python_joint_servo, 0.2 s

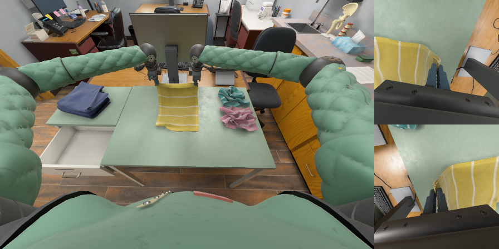R joints 82 32 -91 97 71 -81 -22, 839 -56 994, 21 -1 -98, -98 1 -21, 6. L joints 80 44 -88 100 72 -79 -34, 845 199 995, 21 -1 -98, 98 -2 21, 4. Torso joints 763. Base. Head 0 54. Camera 140 1 1511, 57 0 -82, 0 -100 0
right.servo_j([1.431, 0.554, -1.581, 1.698, 1.233, -1.417, -0.383])
right.gripper.move(0.006)
left.servo_j([1.403, 0.769, -1.541, 1.745, 1.250, -1.375, -0.586])
left.gripper.move(0.004)
torso.move(0.763)
base.move(0.000, 0.000, 0.000)
head.move(-0.002, 0.949)

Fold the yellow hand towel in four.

right.servo_j([1.445, 0.555, -1.568, 1.690, 1.246, -1.422, -0.396])
right.gripper.move(0.007)
left.servo_j([1.439, 0.762, -1.557, 1.730, 1.274, -1.380, -0.594])
left.gripper.move(0.002)
torso.move(0.760)
